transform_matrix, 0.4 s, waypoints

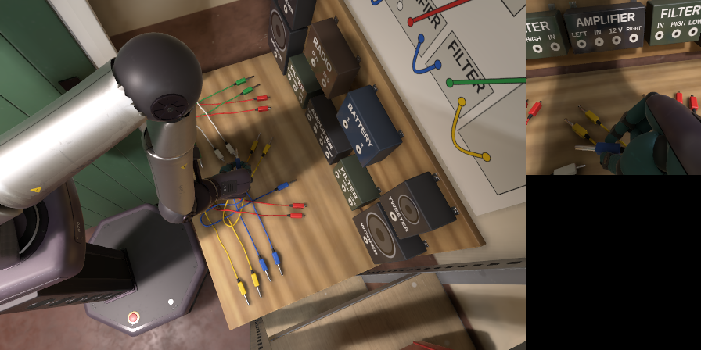R 484 50 65, 26 59 -77, 92 -40 0, 1, tips 14 36 124, 17 59 126, 6 45 62, -10 43 56, -22 42 51. Base. Camera 404 -233 892, 15 27 -95, 92 -38 4
matrix: 0.306 0.917 0.256 0.484 0.703 -0.399 0.588 0.050 0.642 0.000 -0.767 0.065; gripper: 0.001; thumb: 0.014 0.036 0.124; index: 0.017 0.059 0.126; middle: 0.006 0.045 0.062; ring: -0.010 0.043 0.056; little: -0.022 0.042 0.051
base: 0.000 0.000 0.000

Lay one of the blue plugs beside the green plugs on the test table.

matrix: 0.023 1.000 0.020 0.462 0.769 -0.030 0.639 0.054 0.639 0.000 -0.769 0.064; gripper: 0.000; thumb: 0.017 0.048 0.121; index: 0.018 0.047 0.121; ring: -0.011 0.044 0.055
